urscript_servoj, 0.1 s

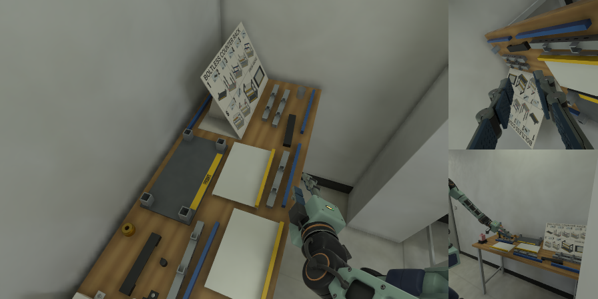R joints -63 49 -47 125 -52 34 77, 477 -73 997, 33 -80 -50, 22 58 -79, 33. Torso joints 416. Base. Camera 481 299 1564, 33 -53 -79, -87 -50 -3
servoj([-1.1029, 0.8624, -0.8176, 2.1748, -0.9005, 0.5982, 1.3457])
rq_move(195)
set_torso([0.416])
set_base([0.000, 0.000, 0.0000])

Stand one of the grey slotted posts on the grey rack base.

servoj([-1.0306, 0.8760, -0.8367, 2.1392, -0.8183, 0.5017, 1.4825])
